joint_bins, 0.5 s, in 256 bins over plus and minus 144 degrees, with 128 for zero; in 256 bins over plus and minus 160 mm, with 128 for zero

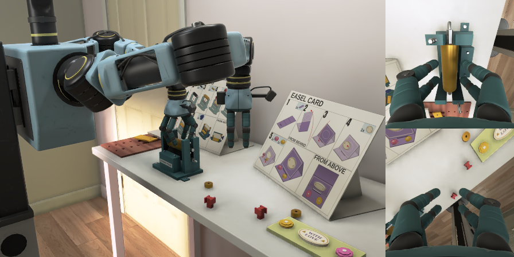R joints -46 109 49 118 -78 86 -5, 412 -311 184, 0 0 -100, -69 -73 0, 33, tips 19 -25 131, 19 25 131, -19 25 131, -19 -25 131. L joints 101 16 -107 94 -80 74 -105, 440 1 107, 0 -1 -100, -100 1 0, 40, tips 19 28 131, 19 -28 131, -19 -28 131, -19 29 131. Torso joints 722. Base. Camera -228 -994 479, 57 78 -27, 80 -60 -3

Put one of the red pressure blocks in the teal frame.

128 128 128 128 128 128 128 77 128 128 128 128 128 128 128 128 128 128 128 128 135 135 129 134 133 131 143 147 128 138 128 128 118 128 128 118 128 128 138 128 128 128 128 128
